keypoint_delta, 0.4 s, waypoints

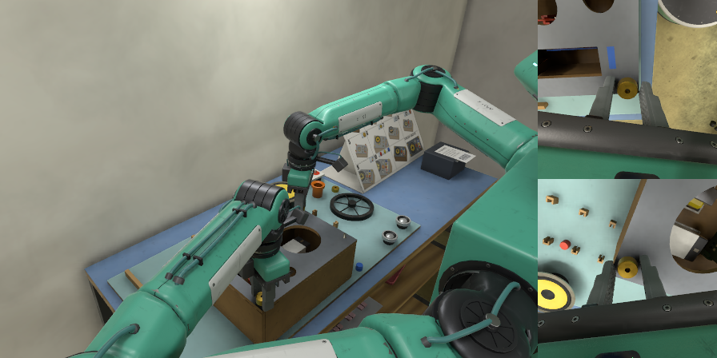R 79 572 819, 0 100 0, -25 0 -97, 31. L -12 571 527, 0 100 0, 51 0 -86, 31. Base. Camera 716, 0 51 86, 100 0 0

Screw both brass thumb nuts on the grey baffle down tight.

R500500500497499500503499499 L499500500505499501498500497 B500500500
